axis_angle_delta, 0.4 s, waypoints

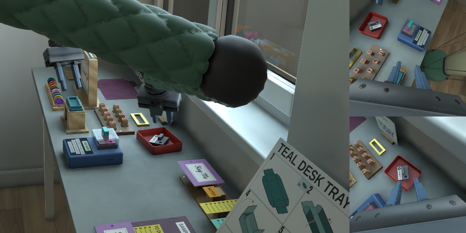R 710 -31 112, 40 38 -83, 70 -72 1, 32. L 537 223 155, 1 -57 -82, -100 -1 0, 36. Camera -55 -1202 661, 53 77 -36, 84 -54 7

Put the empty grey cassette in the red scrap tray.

right position: -5.1 -8.7 3.3; rotation: 0.13 -0.05 0.99 7.6
left position: 0.0 0.0 0.0
